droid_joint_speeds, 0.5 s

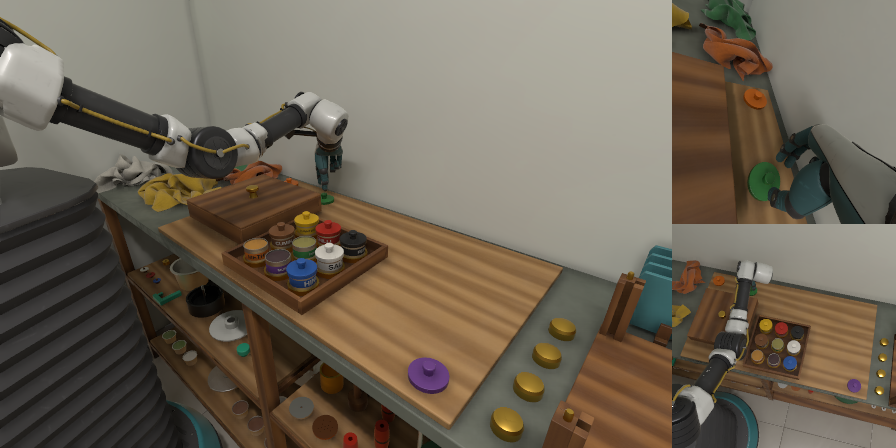R joints 51 15 52 35 -75 -44, 656 -306 70, 0 1 -100, 83 56 0, 33, tips 15 23 125, 24 71 126, 6 71 126, -9 40 66, -21 39 60. Torso joints 352. Base. Camera -217 -825 456, 78 43 -45, 47 -88 -3

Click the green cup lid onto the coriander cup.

[0.01, -0.01, -0.06, -0.01, 0.04, -0.02, 0.65, 0.000, 0.000, 0.000, 0.000, 0.000, 0.000, 0.000, 0.000, 0.000, 0.000, 0.000, 0.000, 0.000, 0.000, 0.000, 0.000, 0.000, 0.000, 0.000]
